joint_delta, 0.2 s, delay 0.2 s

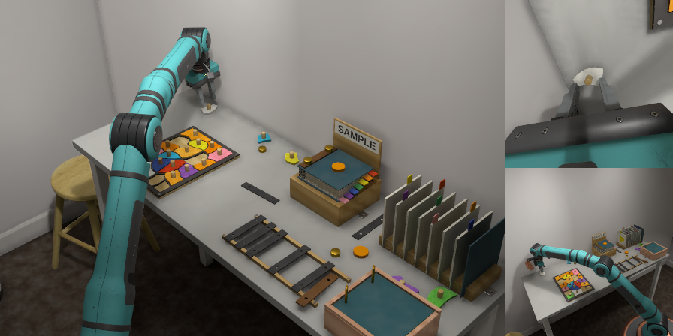R joints -34 40 53 -4 81 -51, 897 538 51, 12 -1 -99, -99 9 -12, 35. Base. Camera -379 -1063 1212, 55 60 -58, 72 -70 -4

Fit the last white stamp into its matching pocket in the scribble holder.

R500502523500476503500 B500500500
